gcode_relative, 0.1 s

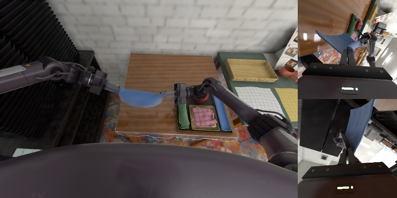R 451 -51 909, -17 98 11, -83 -8 -56, 5. L 449 177 938, 0 -84 -54, 23 -53 82, 3. Base. Head 3 60. Camera 122 4 1433, 50 2 -87, 5 -100 0

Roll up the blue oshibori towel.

T1 G91 G1 X0.1 Y0.2 Z-0.2 A-0.2 B2.0 C-0.8 S5.4
T2 G91 G1 X0.2 Y-0.2 Z-1.0 A-0.5 B2.9 C1.7 S3.6
